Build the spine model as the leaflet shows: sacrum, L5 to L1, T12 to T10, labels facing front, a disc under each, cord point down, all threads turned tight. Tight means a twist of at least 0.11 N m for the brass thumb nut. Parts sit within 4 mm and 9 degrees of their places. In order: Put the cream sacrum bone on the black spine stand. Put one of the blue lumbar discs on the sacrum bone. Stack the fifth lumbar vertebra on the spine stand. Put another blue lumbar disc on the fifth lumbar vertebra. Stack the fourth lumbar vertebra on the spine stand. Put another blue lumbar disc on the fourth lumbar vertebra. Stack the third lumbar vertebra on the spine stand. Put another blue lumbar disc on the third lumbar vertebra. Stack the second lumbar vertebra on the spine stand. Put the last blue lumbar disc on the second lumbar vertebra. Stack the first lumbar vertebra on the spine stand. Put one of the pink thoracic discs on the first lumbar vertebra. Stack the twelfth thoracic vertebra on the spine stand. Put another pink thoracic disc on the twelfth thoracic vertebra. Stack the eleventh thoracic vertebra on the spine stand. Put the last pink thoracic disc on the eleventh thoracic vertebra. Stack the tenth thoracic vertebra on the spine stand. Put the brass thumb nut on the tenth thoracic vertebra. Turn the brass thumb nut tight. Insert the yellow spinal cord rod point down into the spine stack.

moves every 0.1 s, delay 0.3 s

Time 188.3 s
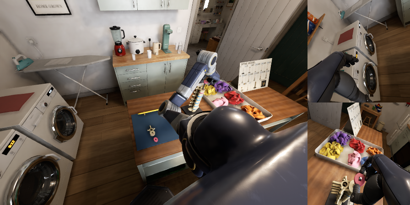C545 R586597394494596528598500521017t517525607i517569608m506544565r490542557l478541552e521601335 L359565263500600500564500423096t515512623i521394624m504394625r487393622l472396602e381563182 E460545

R501524499
R501518499
R501510499t500502499
R500505499t500501500i500499500
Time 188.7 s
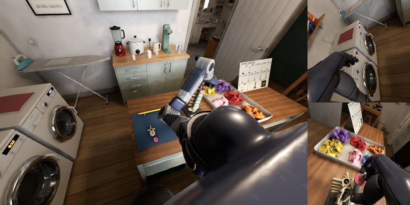C545 R586605394494596528598500521017t517525607i517569608m506544565r490542557l478541552e520606332 L359565263500600500564500423096t515512623i521394624m504394625r487393622l472396602e381563182 E460545

Rt500499500i500501500
Rt500498500i500502500
R501501500t500496501i500503500
Rt499495501i499504500
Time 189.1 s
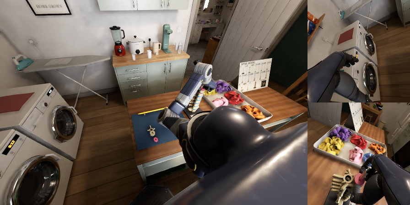C545 R586610394494596529598499521017t517525607i517569608m506544565r490542557l478541552e520609329 L359565263500600500564500423096t515512623i521394624m504394625r487393622l472396602e381563182 E460545

Rt497494501i499506500m500499504r500499504l500499503
Rt497494500m500500506
Rt500498499i500502500m500500506
Rm500500505r500500502l501498503
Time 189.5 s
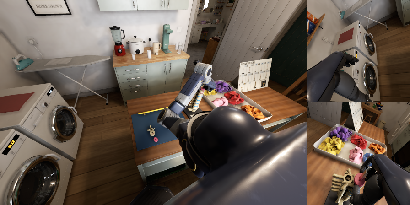C545 R586610394494596528598500521022t517521607i517572608m506544565r490542557l478541552e520609330 L359565263500600500564500423096t515512623i521394624m504394625r487393622l472396602e381563182 E460545

Rr500500502l501498503
Rt500501500m500500502
Rm500500501r500500502l500500502
Rr500500502
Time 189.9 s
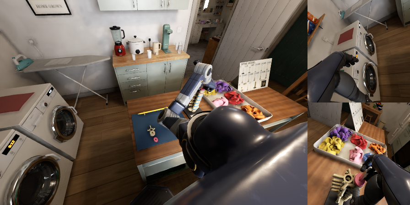C545 R586610394494596528598500521028t516517607i516576608m506544572r490541561l478539555e520609330 L359565263500600500564500423096t515512623i521394624m504394625r487393622l472396602e381563182 E460545

Rr500500502
R501499498l500501501
R501493496r500499501
R502485492t500499500r500499501
R502480479
R499482466
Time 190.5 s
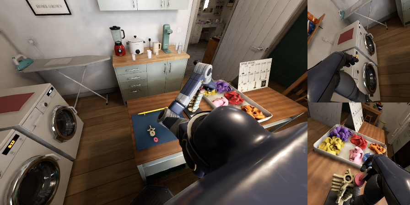C545 R586609394494596528598500521027t516518607i516576608m506543574r490541565l478539559e520608330 L359565263500600500564500423096t515512623i521394624m504394625r487393622l472396602e381563182 E460545

R484498466500499500500
R468515473e479522474
R460524478e476526465
R459526479499499500500
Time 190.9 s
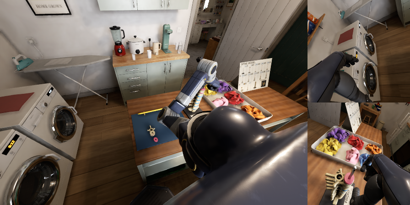C545 R586602386494596529598499521027t516517607i516576608m506543574r490540566l478539559e519608330 L359565263500600500564500423096t515512623i521394624m504394625r487393622l472396602e381563182 E460545

R460527479
R461526480500499501500
R460526480500499501500
R460526480
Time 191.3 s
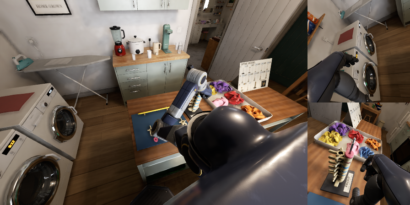C545 R568612374495596528597499522027t516517607i516576608m506543574r490540566l478539559e510622311 L359565263500600500564500423096t515512623i521394624m504394625r487393622l472396602e381563182 E460545

R460526481499499501500
R460526481
R460526480500499501500
R460526480
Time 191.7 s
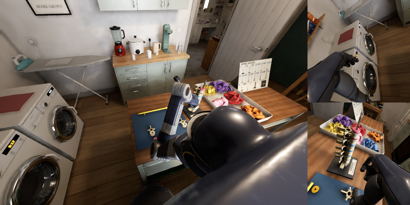C545 R550623366494596529597499523027t516517607i516576608m506543574r490540566l478539559e511631290 L359565263500600500564500423096t515512623i521394624m504394625r487393622l472396602e381563182 E460545

R460526480499498500500
R460527481
R459527481499499501500
R459527480
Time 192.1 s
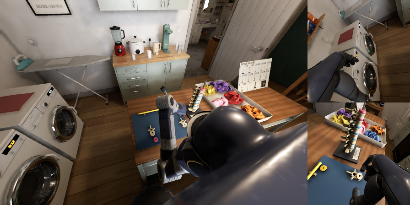C545 R535632359493595529597499524027t516517607i516576608m506543574r490540566l478539559e519635278 L359565263500600500564500423096t515512623i521394624m504394625r487393622l472396602e381563182 E460545

R460526480499499501500
R460526481
R463528482500499501500
R467528484
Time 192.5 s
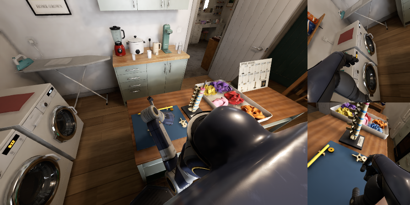C545 R517643350493596529597499526027t516517607i516576608m506543574r490540566l478539559e528636272 L359565263500600500564500423096t515512623i521394624m504394625r487393622l472396602e381563182 E460545

R479525489499499500500
R491521495
R499513499
hold
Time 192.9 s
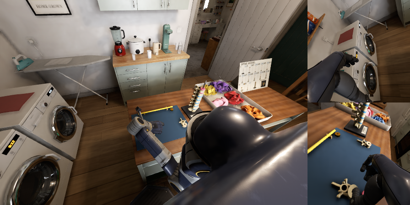C545 R501655343493595529596499527027t516517607i516576608m506543574r490540566l478539559e531636271 L359565263500600500564500423096t515512623i521394624m504394625r487393622l472396602e381563182 E460545

hold
hold
R501506499
R501513500
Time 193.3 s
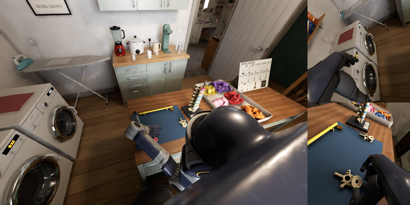C545 R498660342493596528596499527027t516517607i516576608m506543574r490540566l478539559e531636271 L359565263500600500564500423096t515512623i521394624m504394625r487393622l472396602e381563182 E460545

R500517500
R501517499
R501513499
R501509500
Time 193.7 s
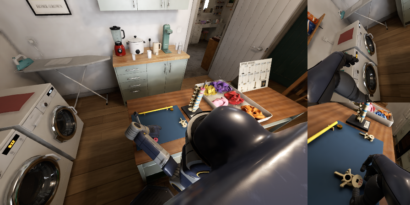C545 R498663342493596528596500527027t516517607i516576608m506543574r490540566l478539559e532636271 L359565263500600500564500423096t515512623i521394624m504394625r487393622l472396602e381563182 E460545

hold
hold
Rt501504500i501496500m500500501
Rt501511500i500495500
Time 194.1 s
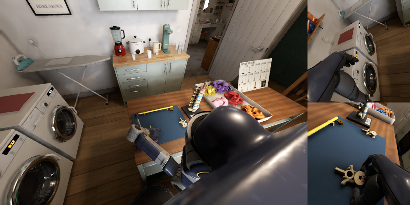C545 R498669342493596528596499527027t516517607i516576608m506543573r490540566l478539559e534636271 L359565263500600500564500423096t515512623i521394624m504394625r487393622l472396602e381563182 E460545

Ri500495500
Rt500501500i500499499
Rt500498499i501496498m500500499r500500499l501500499
Rt500502498i501493497m500500497r500500497l501500497
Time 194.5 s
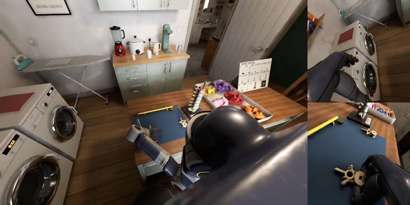C545 R498669342493596528596499527020t517523607i517573608m506543573r490540566l478539559e534636271 L359565263500600500564500423096t515512623i521394624m504394625r487393622l472396602e381563182 E460545

Rt500504498i501492497m500500497
Rt500506498i501492498m500500497r500500497
Rt501508498m500500497r500500497l501500498
R501496499m500500497l501501498
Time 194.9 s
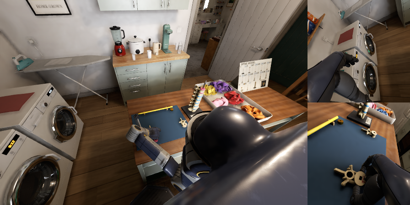C545 R498669342493596528596500527020t516522606i517570607m506543571r490540564l479539557e534636271 L359565263500600500564500423096t515512623i521394624m504394625r487393622l472396602e381563182 E460545

R501490499m500500497r500500497l500501498
R503480501m500500497r500500497l500500498
R507471503
R517465508m500500497r500501497l500501498
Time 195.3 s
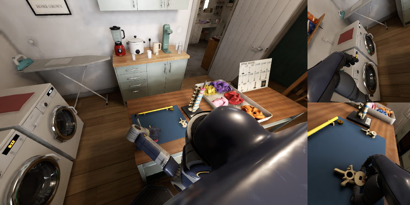C545 R498667341493596528596500527020t517522606i517570607m506543568r490540561l479540555e534636271 L359565263500600500564500423096t515512623i521394624m504394625r487393622l472396602e381563182 E460545

R527462513500499500500
R532461516
R534461517m500501499r499501499l500501499
R534462517501499500500
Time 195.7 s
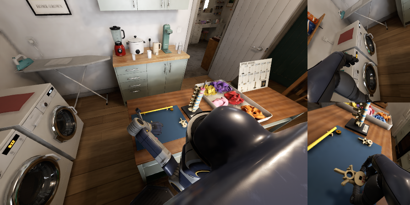C545 R505652345492596528596500528020t517522606i517570607m506544564r491541557l479541552e531636271 L359566263500600500564500423096t515512623i521394624m504394625r487393622l472396602e381563182 E460545

R534463517
R534463516m500501499r500502499
R534462516e464491525
R534462517500499499500
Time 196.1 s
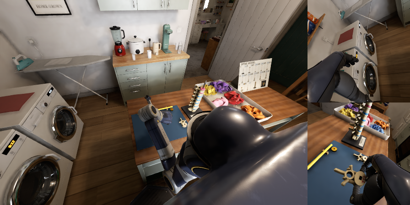C545 R519634353491596528596500529020t517522606i517570607m506544563r490541556l478542551e522635275 L359565263500600500564500423096t515512623i521394624m504394625r487393622l472396602e381563182 E460545

R533463517
R534462517501499500500e469477545
R534462517501499500500e465467547
R535464516e471462548
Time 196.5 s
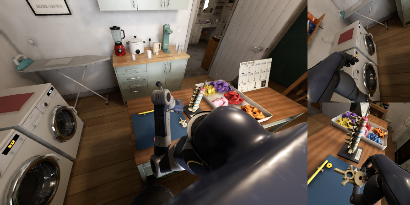C545 R534617360491596527595500530021t517522606i517570607m506545562r490543556l478542551e507630290 L359565263500600500564500423096t515512623i521394624m504394625r487393622l472396602e381563182 E460545

R535465517500499499500e487462550
R537468520
R540472522
R543478523501499500500
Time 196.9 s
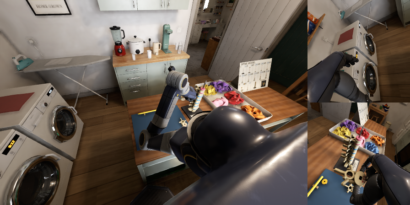C545 R549601368490596527595501531021t517522606i517570607m506545562r490543556l478542551e496614312 L359565263500600500564500423096t515512623i521394624m504394625r487393622l472396602e381563182 E460545

R544484524
R545490525501499500500
R546495526
R546499527
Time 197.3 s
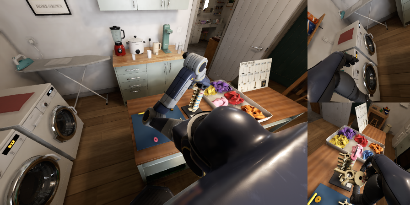C545 R567590378490596527595501533021t517522606i517570607m506545562r490543556l478542551e504600330 L359565263500600500564500423096t515512623i521394624m504394625r487393622l472396602e381563182 E460545

R543501526501499499500
R533501520
R522501513
R511502506
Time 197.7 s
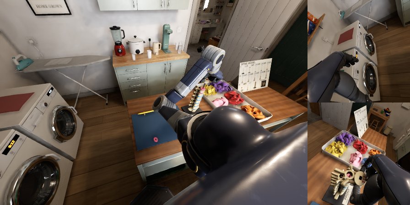C545 R584589388490596527594501533021t517522606i517570607m506545562r490543556l478542551e514594338 L359565263500600500564500423096t515512623i521394624m504394625r487393622l472396602e381563182 E460545

hold
hold
hold
hold
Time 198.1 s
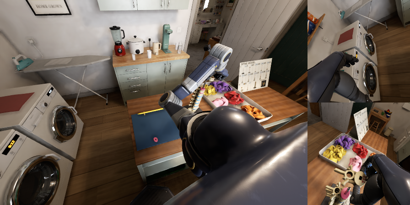C545 R593589393490596527594500534021t517522606i517570607m506545562r490543556l478542551e521590341 L359565263500600500564500423096t515512623i521394624m504394625r487393622l472396602e381563182 E460545

hold
R493501501502501501500
R485502502504502501500
R485504501504502501500
R489507500502501501500
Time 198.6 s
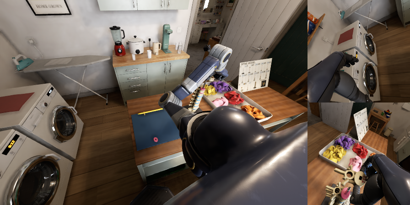C545 R592589393490596528594500534021t517522606i517570607m506545562r490543556l478542551e520591341 L359565263500600500564500423096t515512623i521394624m504394625r487393622l472396602e381563182 E460545

R495508500
R499507500
hold
hold
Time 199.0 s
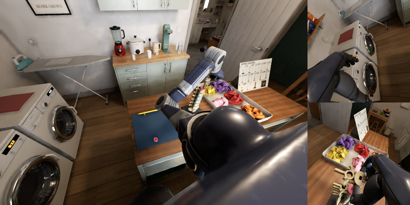C545 R586591394490594532595499532021t517522606i517570607m506545562r490543556l478542551e517594338 L359565263500600500564500423096t515512623i521394624m504394625r487393622l472396602e381563182 E460545

hold
R501505499
R501509499
R501511499
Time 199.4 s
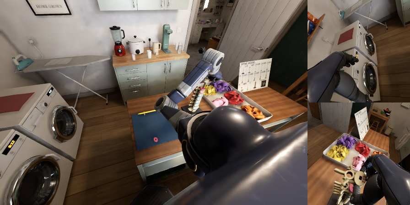C545 R586592394490594532595499532021t517522606i517570607m506545562r490543556l478542551e516595338 L359565263500600500564500423096t515512623i521394624m504394625r487393622l472396602e381563182 E460545

R501511499
R501514499
R500518499e495508494
R500521499
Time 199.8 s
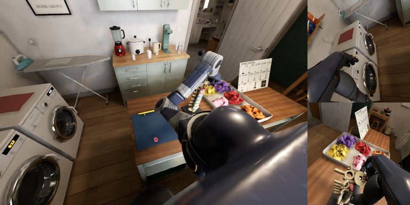C545 R586595394490594532595500532021t517522606i517570607m506545562r490543556l478542551e516597337 L359565263500600500564500423096t515512623i521394624m504394625r487393622l472396602e381563182 E460545

R501520499
R501516499
R501510500t500506498i501494499
Rt500502500i500498500
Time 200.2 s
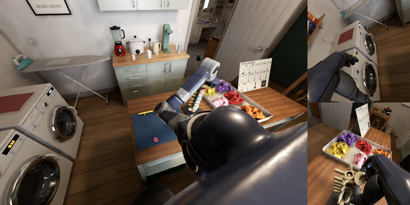C545 R586603394490594532595500532021t517522606i517570607m506545562r490543556l478542551e514600334 L359565263500600500564500423096t515512623i521394624m504394625r487393622l472396602e381563182 E460545

Rt500499500i500501500
Rt500497500i500502500
Rt499496500i500503499
Rt498496500i500504499
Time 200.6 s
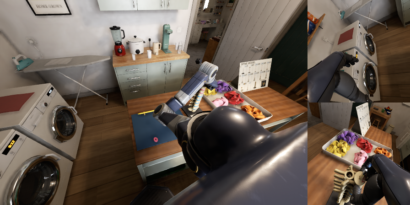C545 R586606394490594532595499532021t517522607i517571608m506545562r490543556l478542551e514603332 L359565263500600500564500423096t515512623i521394624m504394625r487393622l472396602e381563182 E460545

Rt499497500i499504500m500499505r500498504l500499501
Rt500498500m500498507l500498505
Rm500499508r500498507l500499504
Rm500500506r500500504l500499503
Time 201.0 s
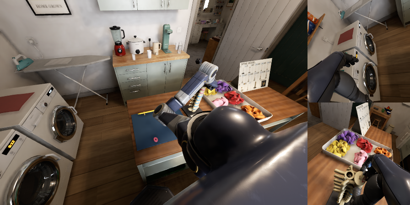C545 R586606394490594532595500532028t515517607i517576607m506545563r490543556l478541551e514603332 L359565263500600500564500423096t515512623i521394624m504394625r487393622l472396602e381563182 E460545

Rm500500505r500500504l500500502
Rm500500503r500500502
Rm500500503r500500502l501500502
Rm500500503r500500502
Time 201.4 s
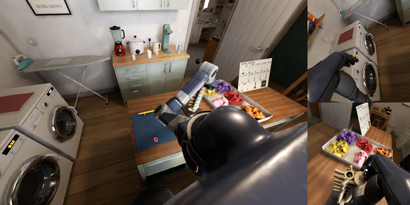C545 R586606394490594532595499532029t516517607i516577608m506544571r490541563l478540556e514603332 L359565263500600500564500423096t515512623i521394624m504394625r487393622l472396602e381563182 E460545

Rl500500502
R501500498m499501503r500499501
R502492496l500500501
R503484489t500502500m500501501l501499501
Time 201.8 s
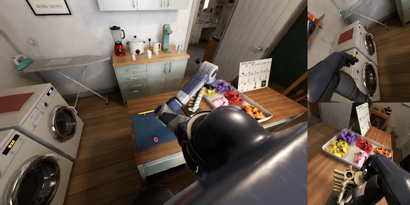C545 R586606394490594532595499532028t516517607i516577608m507543573r490541565l479540558e514603333 L359565263500600500564500423096t515512623i521394624m504394625r487393622l472396602e381563182 E460545

R504480474501498500500t500503499i500497499m500500498l501499500
R499486464501494500500t500501500i500499500m500500499l501500500
R487502467500488500500t500502500i500498500
R475516474499483500500t501505499i501495499m500500498r500501498l500500499
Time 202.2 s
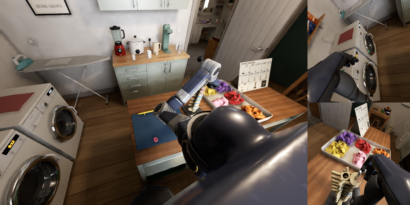C545 R587601390490594532595499532028t516517607i516577608m506544576r490540566l479539559e514601333 L359565263500600500564500423096t515512623i521394624m504394625r487393622l472396602e381563181 E460545

R470522478499482500500t501500500i500499500m500499500r500501500l500500501
R471522480500482500500t500499500r500500501
R472522481500482500500m500500501l500500501
R472522481499482500500
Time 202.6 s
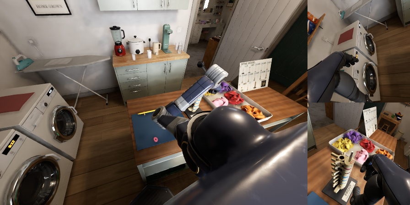C545 R579603378484594530587499550022t516521606i517573607m506544573r490540565l479539559e512606330 L359565263500600500564500423096t515512623i521394624m504394625r487393622l472396602e381563182 E460545

R473521481499481500500
R474520481500481500500
R474520482500482500500e496517471
R473521482499482500500e496516469
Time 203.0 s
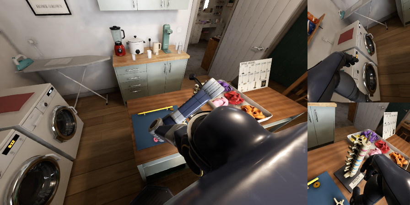C545 R564613368477594523567498574025t516519606i516574607m506544574r490540566l479539560e508618315 L359565263500600500564500423096t515512623i521394624m504394625r487393622l472396602e381563182 E460545

R473521482499482500500
R474520483500482500500
R474520483500482500500
R474520482499482500500
